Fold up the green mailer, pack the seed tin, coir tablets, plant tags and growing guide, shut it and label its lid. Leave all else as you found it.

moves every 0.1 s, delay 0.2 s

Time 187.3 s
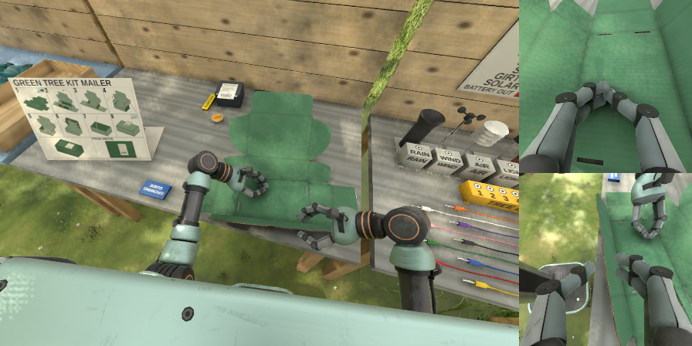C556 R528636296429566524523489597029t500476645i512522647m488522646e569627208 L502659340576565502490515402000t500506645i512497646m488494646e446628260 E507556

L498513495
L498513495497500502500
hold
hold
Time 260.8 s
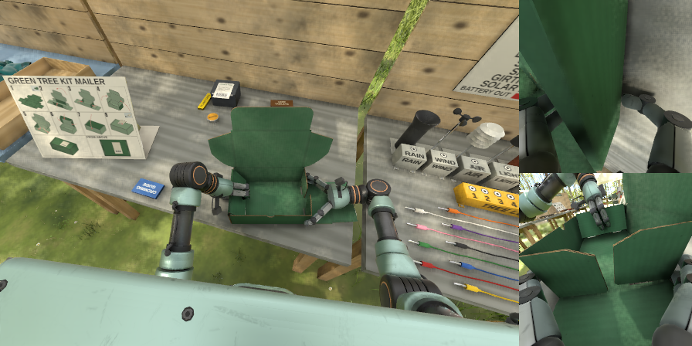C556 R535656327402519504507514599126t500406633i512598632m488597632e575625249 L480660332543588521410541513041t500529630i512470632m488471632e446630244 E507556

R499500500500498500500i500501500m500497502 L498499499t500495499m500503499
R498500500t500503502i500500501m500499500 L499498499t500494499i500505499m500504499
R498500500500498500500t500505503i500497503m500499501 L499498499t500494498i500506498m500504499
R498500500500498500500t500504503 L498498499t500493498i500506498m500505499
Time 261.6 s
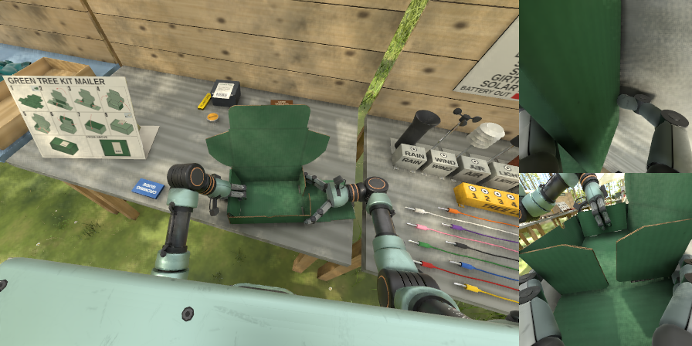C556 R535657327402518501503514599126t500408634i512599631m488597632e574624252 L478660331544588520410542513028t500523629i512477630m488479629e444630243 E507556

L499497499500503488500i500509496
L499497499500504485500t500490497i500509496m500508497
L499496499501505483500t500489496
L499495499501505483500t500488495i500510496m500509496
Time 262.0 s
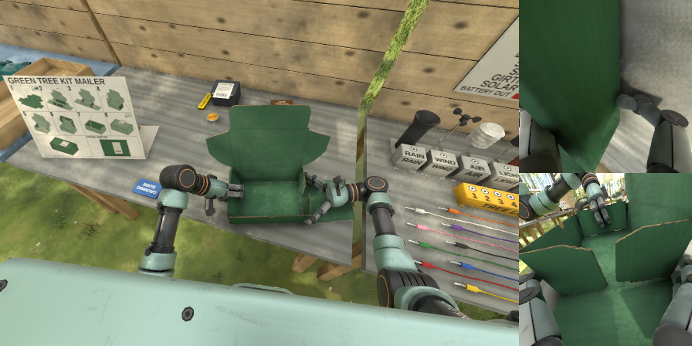C556 R535657327402519500503514599126t500408634i512598631m488597633e574624252 L478659331555581519417553515027t500523628i512478631m488479630e434630244 E507556

L500497499501504487500
L501499499500502494500t500486494i500511494m500510494
R500501499 L502500499501500502500
Rt500504503m500496503 L503501499501499508500t500485494i500513494m500511493
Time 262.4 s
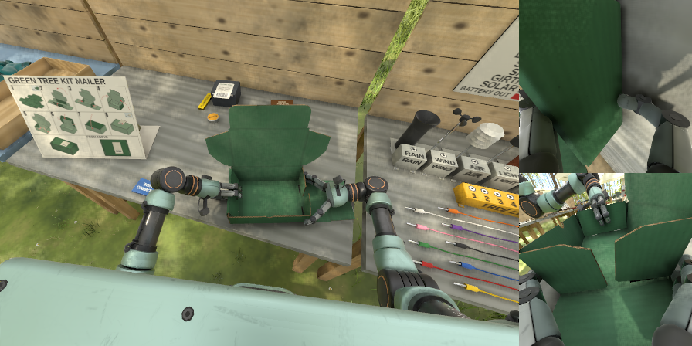C556 R535656327402519501503513599126t500408634i512598631m488597633e574624253 L478658331568571516427566518029t500524629i512477632m488479632e423628245 E507556

L503501499501498512500
L503500500501497514500t500485494i500513494m500512493
Ri500497502m500495503 L503500500501497515500
L503500500501496516500i500510496m500509495
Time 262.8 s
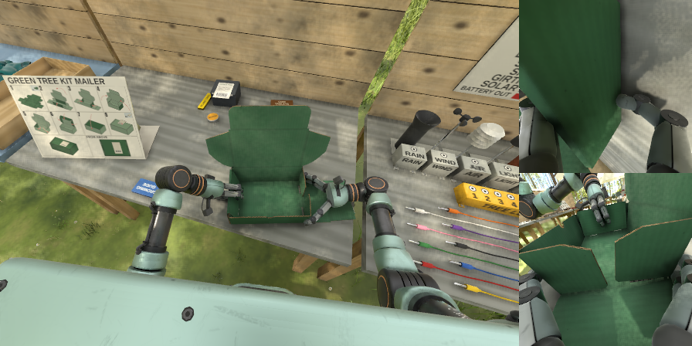C556 R535657327402519500503514599126t500408634i512598631m488597633e574624252 L478659331557580518418555515025t500522629i512479631m488481630e429630244 E507556

L502501500500497513500
L502504499500498509500
L501507499500499506500t500483490i500509497m500509496
L500510499
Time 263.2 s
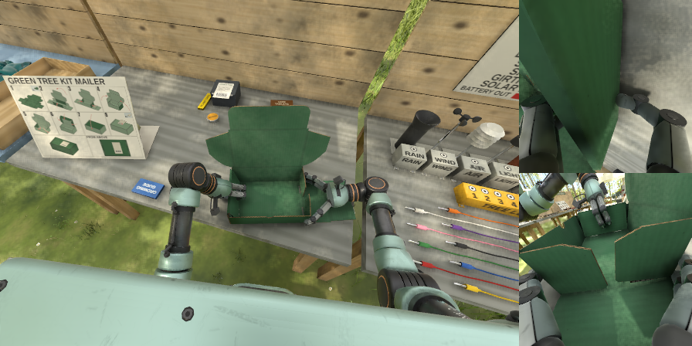C556 R535657327402519501503514599126t500408634i512598631m488597632e574624252 L478660332539590521408538511021t500521630i512482629m488483628e446630243 E507556

Rt500503502i500498502 L500511499499500502500
Rt500502501m500496503 L501509498t500486493i500509498
hold
Ri500496503m500494504
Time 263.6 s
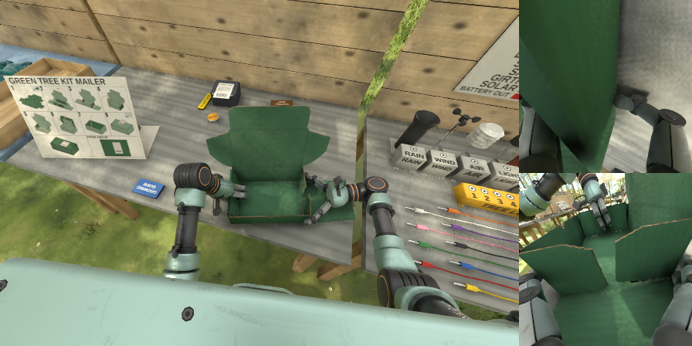C556 R535657327402519501503514599126t500408634i512599631m488597632e574624253 L478661332535591523406533510018t500518627i512482629m488484627e450629243 E507556

Rt500503502i500495503m500493505
hold
Rm500493505
Ri500497502 L501506498499501496500
L501504498499503490500
L500502497499504486500
L500500497499505484500
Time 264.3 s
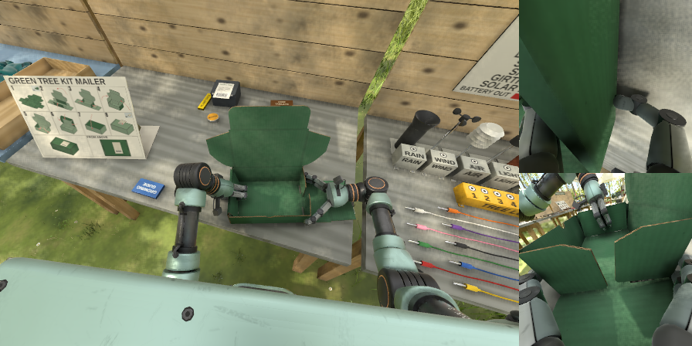C556 R535657327402519501503514599126t500408634i512598631m488597632e574624253 L478661332536591522407534511018t500518627i512482629m488483627e449629243 E507556

L500498497499505483500t500487495i500511494m500511495
Rm500493505 L500496497500504483500
Rt500504503 L500495497500504483500
L500494498501505482500
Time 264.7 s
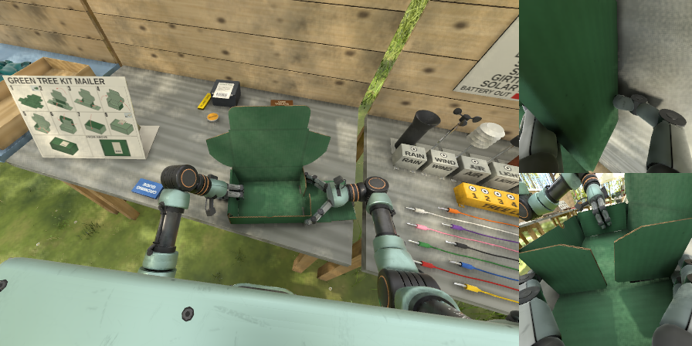C556 R535657327402519501503514599126t500407633i512598632m488596633e574624252 L478660332554582519416552515020t500518627i512481632m488482630e433630244 E507556

Rt500505503 L500495499501504487500i500513492m500513491
Rt500504503i500499501m500494504 L501497499501502496500
Rt500504502m500495503 L503498499501500504500
Rt500503502 L504499499501499509500
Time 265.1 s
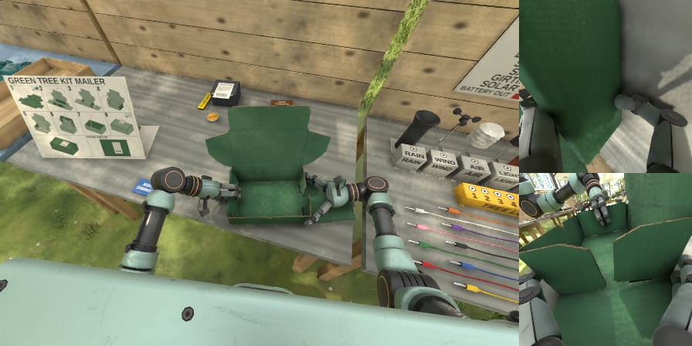C556 R535656327402519501503513599126t500407633i512597632m488596633e574624252 L478658331568572516427566517023t500520628i512479632m488481632e422628245 E507556

Ri500499501m500496503 L504499500501498512500
Rt500505503i500497502m500494504 L503500500501497513500
Rt500506504 L502500500501497514500
Rm500492505 L502501499501497515500t500485494i500511496
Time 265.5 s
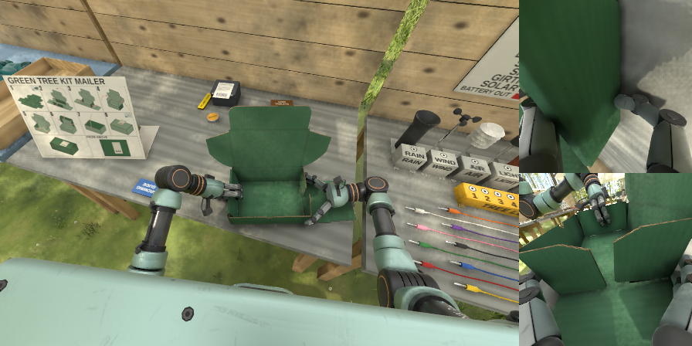C556 R535657327402519500503514599126t500406633i512598631m488596633e574624252 L478659331558580518418556515021t500520628i512481631m488482630e431630244 E507556

Rt500506504 L502501499501497513500
L502504499500498509500t500485492i500508498m500509495
Rt500505503i500498502m500493505 L501507499500499505500
Rt500504502i500498501m500494504 L501510499500500503500
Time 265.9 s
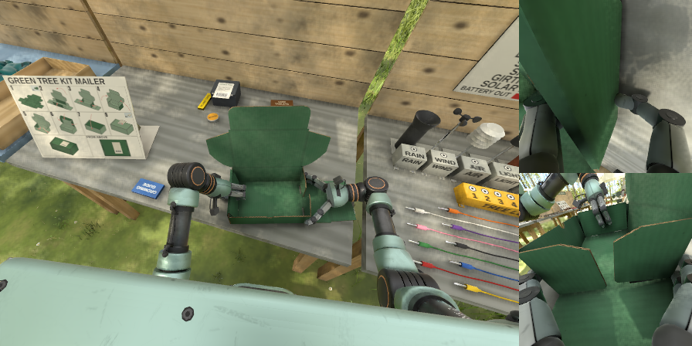C556 R535657327402519500503514599126t500407633i512598632m488596633e574624252 L478659331540589521408538511018t500520630i512484629m488485628e446630243 E507556

Rt500503502 L501511499
Rt500504503i500497503m500492506
Rt500506504i500497502m500490506
Rm500491506 Li500509495m500508498
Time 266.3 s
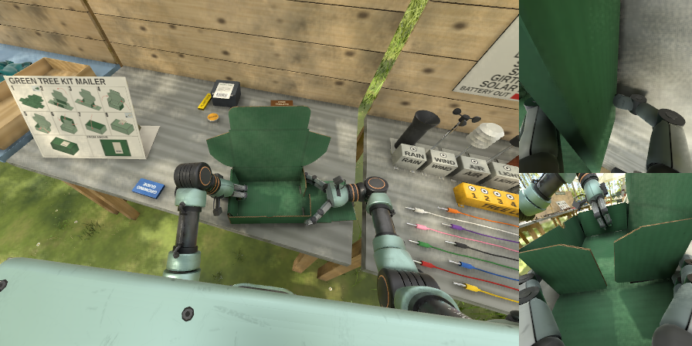C556 R535657327402519501503514599126t500407633i512598631m488597632e574624253 L478661332534591523406533510016t500518628i512484629m488485627e451629243 E507556

hold
Rt500505503
Ri500498501m500492505
Rt500504502i500499501m500493505 L501506498499502496500
L501504498499503490500
Rt500504503 L500502498499504486500
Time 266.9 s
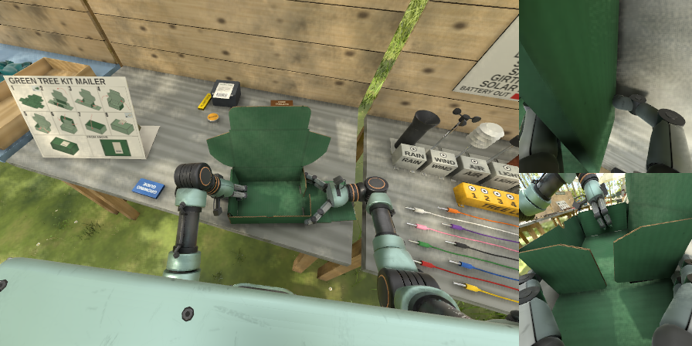C556 R535657327402519501503514599126t500407633i512598632m488596632e574624253 L478661332534591523406533510016t500517627i512484629m488484628e451629243 E507556

Rt500507505i500496503m500490507 L500500497499505484500
Rt500510506i500493505m500487508 L500498497499505483500i500511495m500510495
Ri500494504m500488507 L500496497499505483500
Rt500508505i500496503m500490507 L499495497500505483500t500488495i500512493m500512493
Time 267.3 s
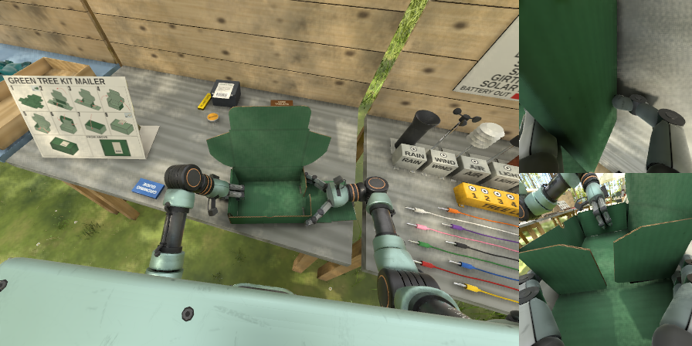C556 R535657327402519501503514599126t500407633i512598631m488596633e574624253 L478661332549585520413547514018t500517627i512482630m488483630e438630244 E507556

Ri500497502m500491506 L499494498501505482500
Rt500506504i500498501 L500495498501503487500
Rm500491505 L501497499501501495500
Ri500498501m500492505 L503498499501500504500
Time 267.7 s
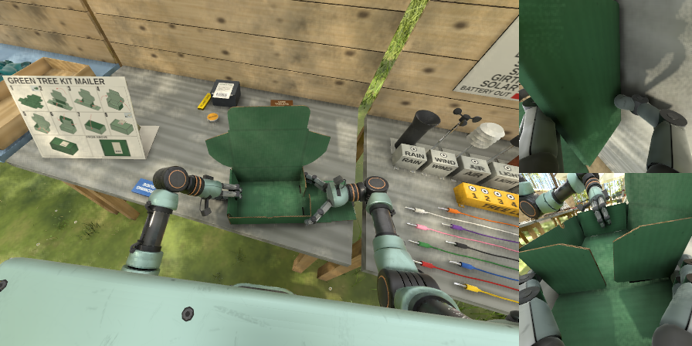C556 R535657327402519500503513599126t500407633i512597632m488596633e574624252 L478659331566574516425564517021t500520628i512481631m488483631e424629245 E507556

Rt500506504i500500501 L503499499501499509500m500512490
Rt500505503i500501500m500494504 L503499499501498512500
Rt500504503m500495504 L503500500501497514500
Rt500505503i500498501m500494504 L503500500501497515500
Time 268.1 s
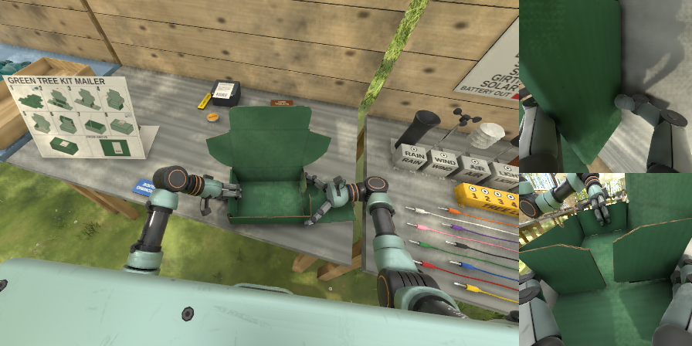C556 R535657327402519500503513599126t500407633i512598632m488596633e574624252 L478658331562577517422560516020t500520628i512482631m488483631e427629244 E507556

Rt500507505i500497502m500492506 L502501500501497515500t500485493i500509496m500510493
Rm500491506 L502502500501497513500
Rt500507504 L501504499500498509500
Rt500505503m500492505 L501506498500499505500i500506499m500508496
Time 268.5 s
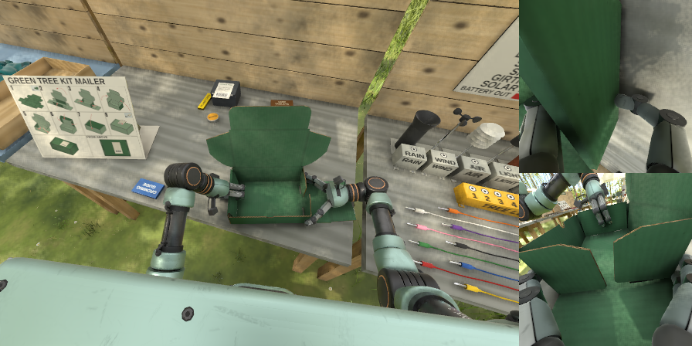C556 R535657327402519500503514599126t500407634i512598631m488597633e574624252 L478659331544588520410542512017t500520629i512485628m488486628e443630244 E507556

Rt500504502i500498501 L500509498
L501510498500500501500
Rm500491506 L501509498
Rt500505503
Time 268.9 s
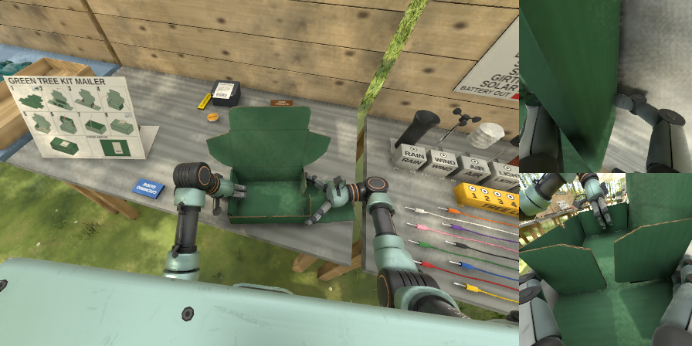C556 R535657327402519500503514599126t500408634i512599631m488597632e574624253 L478661332535591522406534511015t500518628i512485629m488486626e450629243 E507556

Rt500506504i500498502m500490506
hold
Ri500497502 Lt500489496i500507497
hold
L501506498499501496500
Rm500491506 L501504497499503490500
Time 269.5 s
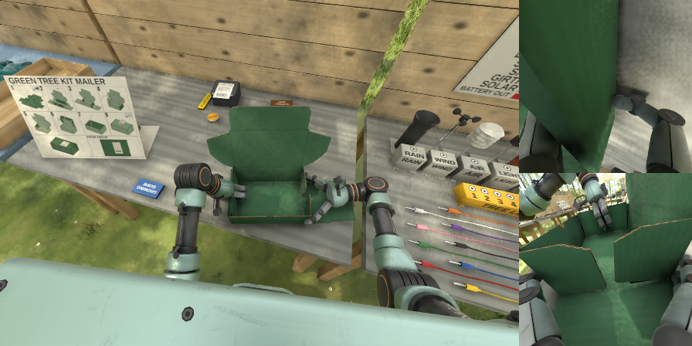C556 R535657327402519500503514599126t500407634i512598631m488596632e574624253 L478661332534591523406533511014t500517627i512485629m488486627e451629243 E507556

Rt500505503i500499501 L500501497499504486500
Rt500504503m500492506 L500499497499505484500
Ri500499500m500493505 L499498497499505483500
Ri500499501m500492505 L499496497499505483500i500509494m500510493
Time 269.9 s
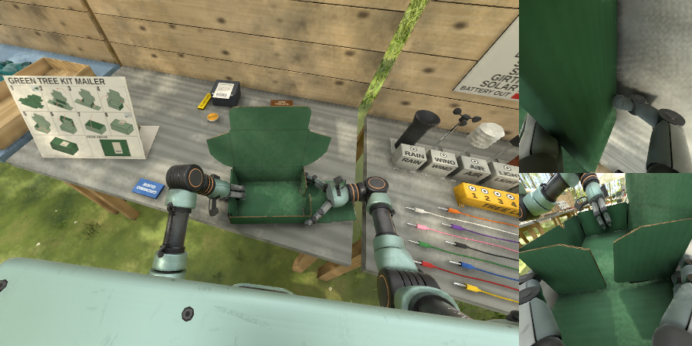C556 R535657327402519500503514599126t500407633i512598631m488596632e574624253 L478661332547586521412545514015t500517627i512484630m488485628e442630243 E507556

L499495497499504483500
Rt500504503i500501500m500494504 L500495498500504482500
Rt500504502i500497502m500496503 L500495499501504487500
Rt500503502m500497502 L501496499502502495500
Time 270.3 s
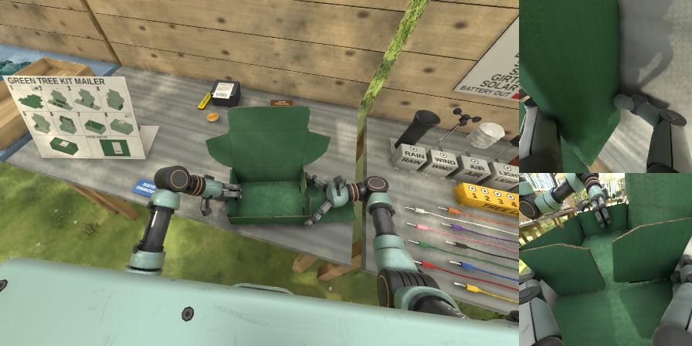C556 R535657327402519500503513599126t500406633i512598632m488595633e574624252 L478659331564575516423562516019t500520628i512483631m488484630e427629244 E507556

L502498499502500504500
Rt500505504i500497502m500495504 L503499499501498509500
Rt500506504 L503500500501498512500m500512490
Rt500505503m500496503 L503500500501497514500
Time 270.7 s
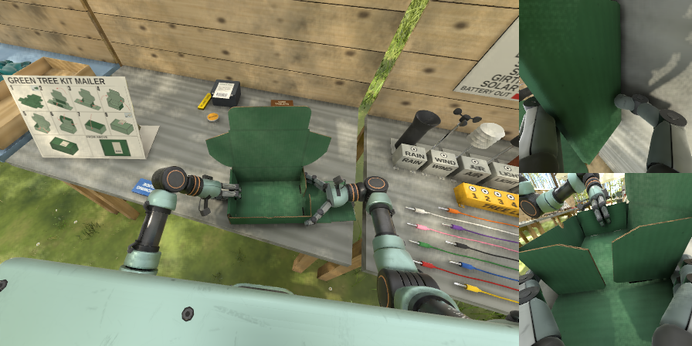C556 R535657327402519500503513599126t500406633i512597632m488596633e574624252 L478658331564575517423562517019t500520628i512483631m488484630e424629244 E507556

Rt500504502i500498501 L503500500501497515500i500508496m500511492
L503500500501496515500
Rt500505504i500497503m500494504 L502502499501497513500
Rt500508505i500496503m500493505 L501504499500498509500t500486493i500505499m500508495
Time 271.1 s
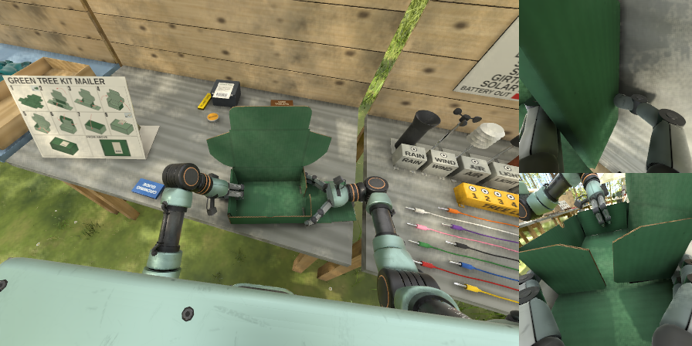C556 R535657327402519500503514599126t500406633i512597632m488597633e574624252 L478659331546586520411544513016t500519629i512485628m488486627e439630244 E507556

Rt500509505i500494504m500492505 L500507499500499505500t500483491i500507499m500510495
Rt500508505i500495504 L500509499
Rt500506504 L501510499500500501500
Rt500507505i500493505m500491506 Lt500487494m500510497
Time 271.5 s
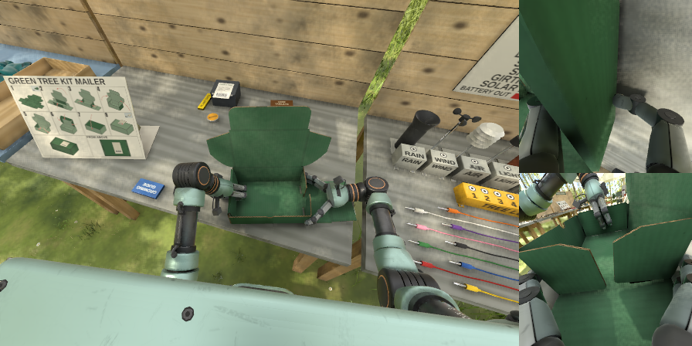C556 R535657327402519500503514599126t500408634i512598632m488597632e574624253 L478660332535591522406534511012t500517629i512487629m488487626e450629243 E507556

L502507498
hold
Rt500507504i500495503m500492505
Rt500506503i500496502m500493504
Rt500504503i500497502m500494504
Rt500504503 L502505498499501496500
Rt500505503 L501503497499502490500
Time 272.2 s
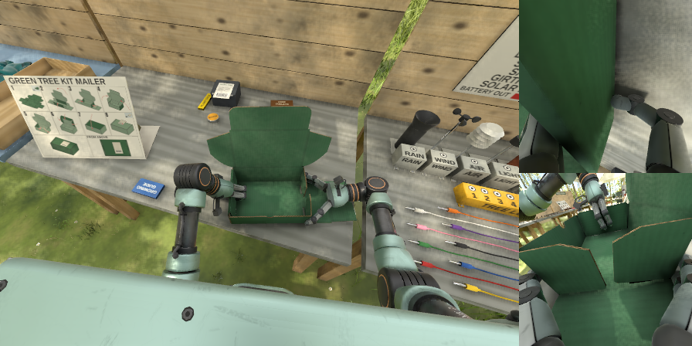C556 R535657327402519500503514599126t500407633i512597632m488596632e574624253 L478661332535591523406533511011t500515627i512487629m488487627e451629243 E507556

Rt500505503m500495504 L499501497499504486500i500507497m500510495
Rt500504503i500498502 L498500496499504484500
Rt500505504i500497502m500494504 L497498496499504483500
Rt500507505i500496503m500493505 L497496496499504482500i500509494m500512492
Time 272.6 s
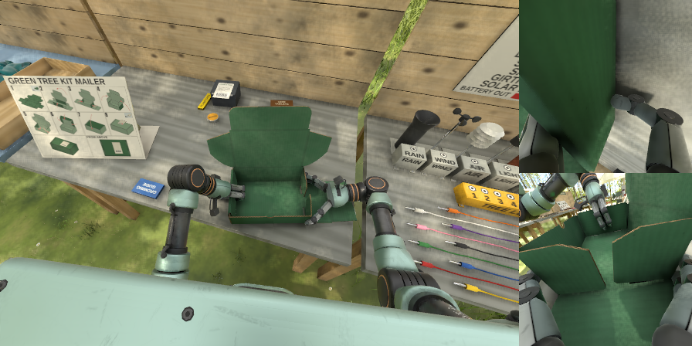C556 R535657327402519500503514599126t500406633i512597632m488596632e574624253 L478661332544587522410542513012t500515627i512486630m488486628e442630243 E507556

Rm500494504 L497496496500505481500
Rt500505503i500498501m500496503 L497495497501504482500
Rt500504502i500499500m500497502 L498496498501503488500
Rt500503502i500501500m500498502 L500497498502501496500t500484491m500513489
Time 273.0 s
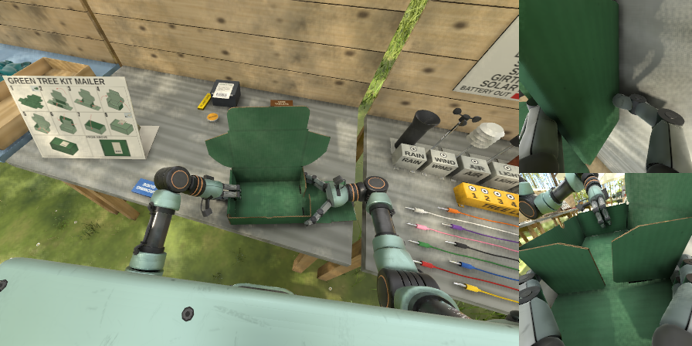C556 R535657327402519500503513599126t500406633i512597632m488596633e574624253 L477659331562576517422560515016t500518629i512485631m488486630e426629244 E507556

Rm500498501 L502498499502500504500
Rt500505504i500499501m500497502 L503499499501498509500
Rt500508505i500495503m500495503 L502499500501497512500
Rt500509505i500494503 L502500499501497514500
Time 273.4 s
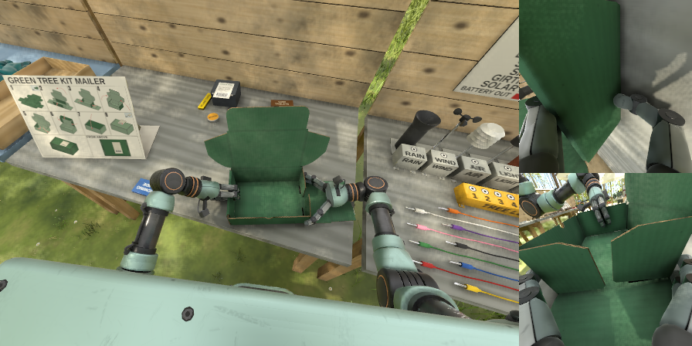C556 R534657327402519500502513599126t500406633i512598632m488596633e574624252 L477659330565574517424563516016t500518629i512484631m488486631e424629243 E507556

Rt500507504i500496502 L502501499501497515500t500486493i500509497
Rt500505503i500498501m500497502 L502501500501496515500
L501502500500497513500
L501504499500498509500
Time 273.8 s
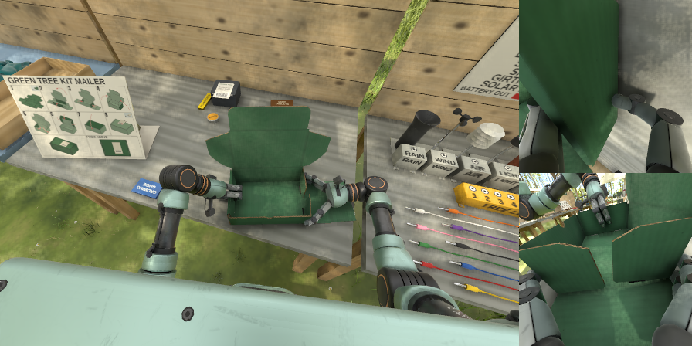C556 R535657327402519499502514599126t500407633i512596632m488596633e574624253 L477659331548585520412546512012t500517629i512487629m488487628e438630243 E507556

Rt500506504 L500507499500499505500t500486492i500505498m500510494
L500509498
L500510498t500486493i500506498m500511495
hold
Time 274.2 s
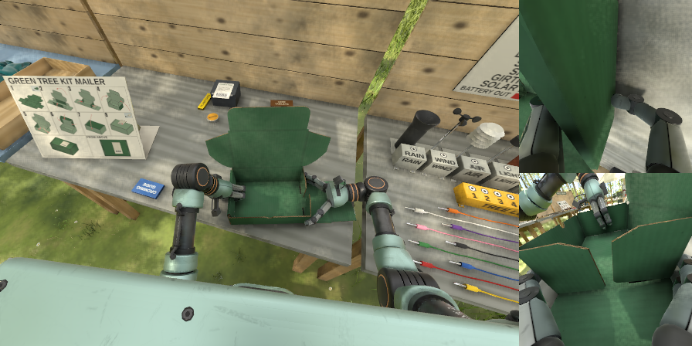C556 R535657327402519500502513599126t500406633i512596632m488596633e574624253 L477660331535591523406533510009t500515628i512489629m488489626e450629242 E507556

L501508498
hold
hold
L501505498499501493500
Ri500499501 L500503497499503487500t500489496i500507497
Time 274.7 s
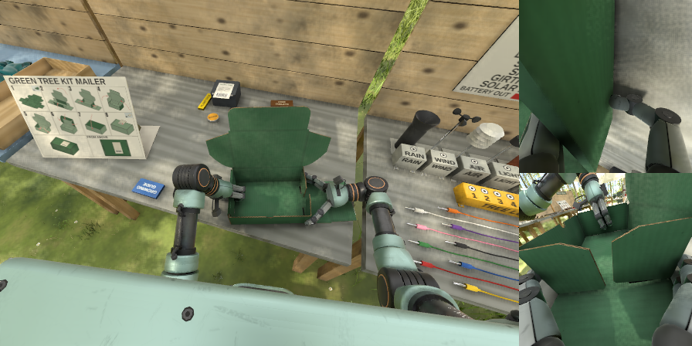C556 R535657327402519500502513599126t500407633i512596632m488596633e574624253 L477661332534591523406533510007t500513626i512489630m488488626e450629242 E507556

Rt500505503 L499501497499504483500
L499499497499504483500
Rt500506504i500497502 L499498497499505483500i500509495m500513492
Rt500507505i500496503m500495503 L498497497500505482500
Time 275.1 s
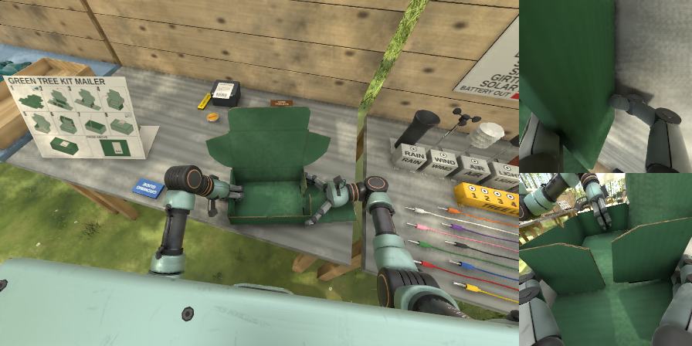C556 R535657327402519500502513599126t500407633i512597632m488596633e574624253 L477660332546586522411545513009t500514627i512488631m488488628e439630243 E507556

Rt500508505m500495504 L498497497500505481500t500485493m500513490
Rt500507505m500496503 L498496497501504483500
Rt500506504i500498501m500497502 L499497498501503491500
L501498499502501500500
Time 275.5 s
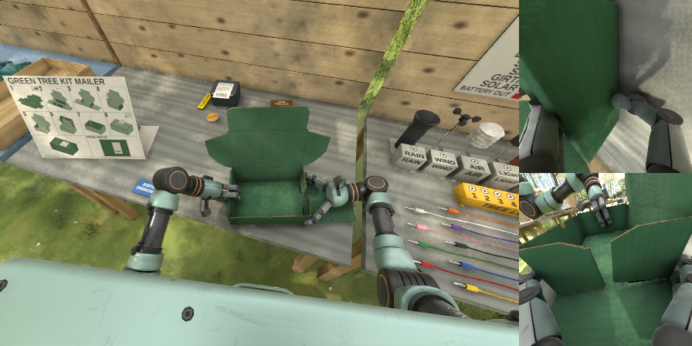C556 R535657327402519500502513599126t500407633i512596633m488595633e574624253 L477659331563575517423561515013t500517630i512486631m488487631e424629244 E507556

Rt500505503i500499500m500498501 L503499499502499506500t500483491m500514487
Rt500504502i500500501m500498501 L503500499501498510500
Rt500503502i500501500m500499501 L502500499501497513500
L502500500501497514500
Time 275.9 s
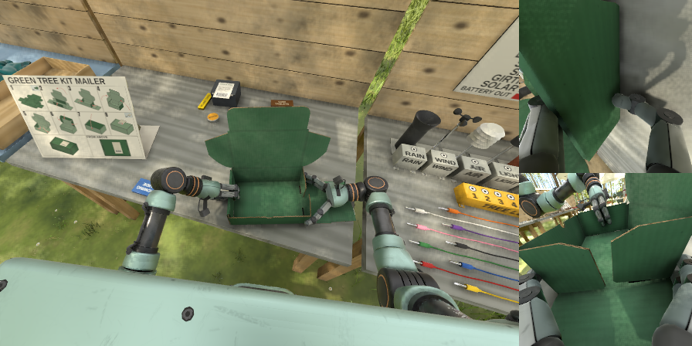C556 R535657327402519500502513599126t500407633i512596632m488596633e574624253 L477658331563576517422561515013t500517630i512486631m488487631e425629244 E507556

Rt500505504i500496503m500497503 L502501500501496515500i500508496
Rt500509506i500494504m500494504 L502501500501496514500
L501503499500497511500
Rt500507505i500495503 L501505498500499507500
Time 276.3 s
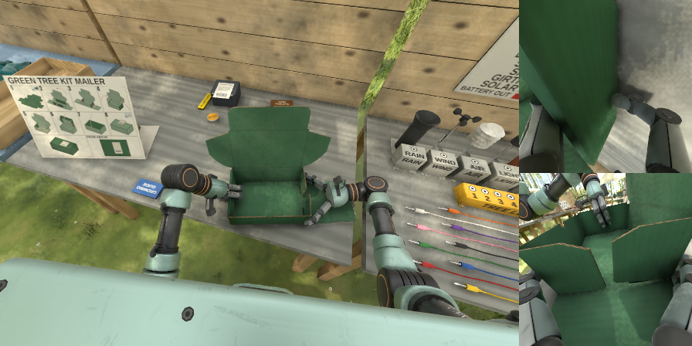C556 R535657327402519499502514599126t500407633i512598632m488597632e574624253 L477659331545587521411544512010t500516630i512489630m488489628e440630243 E507556

Rt500505503i500497502m500496503 L500508499
Rt500504502i500499501m500497502 L500511499i500505498m500511493
Rt500503501m500498501
Rt500501501i500499501m500498501 L501509498
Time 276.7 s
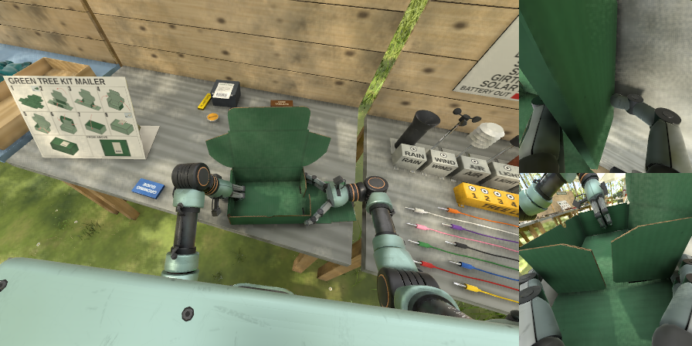C556 R535657327402519500502513599126t500408634i512597632m488596633e574624253 L477660332534591523406533510008t500514629i512490629m488489626e450629242 E507556

Rt500503502i500497502m500496503
Rt500506504i500495503m500494504 Lt500488495m500512494
Rm500495504
Rt500505503i500497502m500496503
Lt500489496m500511495
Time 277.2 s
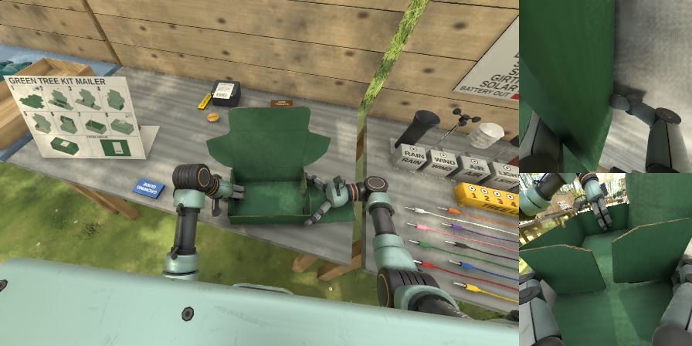C556 R535657327402519500502513599126t500407634i512596632m488596633e574624254 L477661332534591523406533510007t500513627i512489630m488488626e450629242 E507556

Rt500509505i500495504m500493505 Lt500491497i500504498m500509496
Ri500494504 Lt500493498i500503499m500508497
Rm500492505 L501511498499501496500t500494499i500502499
Ri500494504 L500514497499501493500t500495500i500502500m500507498
L500515497499502491500t500494499i500504497m500504501
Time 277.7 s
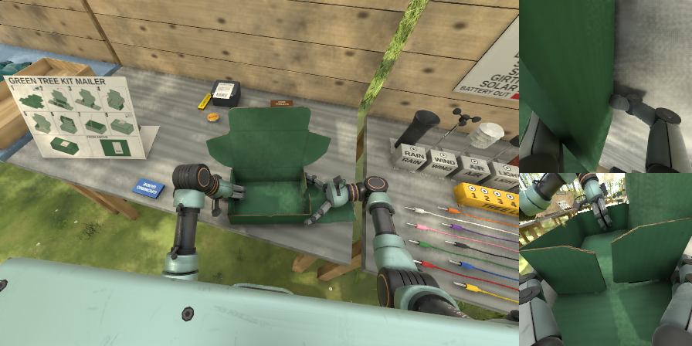C556 R535657327402519500503514599126t500410635i512596633m488595633e574624253 L477661332534591523406533510008t500513626i512488630m488488626e450629242 E507556

L500516496498502492500t500495500i500504498m500504501
L499516496498502493500
Lm500503499
hold
